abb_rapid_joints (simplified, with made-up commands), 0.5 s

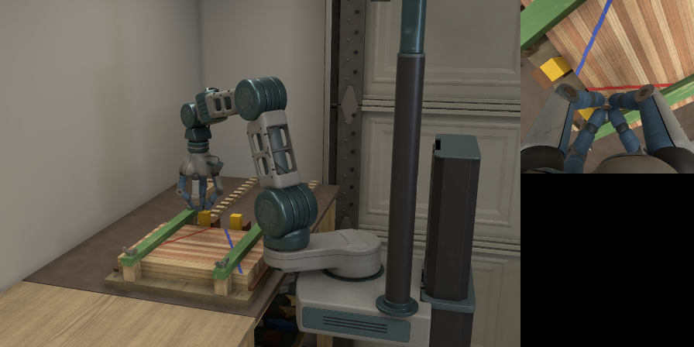R joints -28 63 12 100 -2 68 -46, 513 -128 150, 1 1 -100, 98 21 1, 14, tips 0 -18 154, 16 0 153, 0 14 153, -16 0 153. Torso joints 584. Base. Camera -111 1288 679, 29 -92 -27, -96 -29 -1
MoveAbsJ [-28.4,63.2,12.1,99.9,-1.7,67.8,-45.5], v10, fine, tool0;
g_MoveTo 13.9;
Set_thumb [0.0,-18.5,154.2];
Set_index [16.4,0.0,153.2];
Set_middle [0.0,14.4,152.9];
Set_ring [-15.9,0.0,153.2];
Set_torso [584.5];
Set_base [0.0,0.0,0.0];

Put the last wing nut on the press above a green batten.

MoveAbsJ [-22.3,75.2,2.6,112.1,0.0,65.4,-64.1], v300, fine, tool0;
g_MoveTo 0.0;
Set_thumb [0.0,-10.7,150.0];
Set_index [5.6,0.0,147.0];
Set_middle [0.0,3.5,147.1];
Set_ring [-5.0,0.0,146.9];
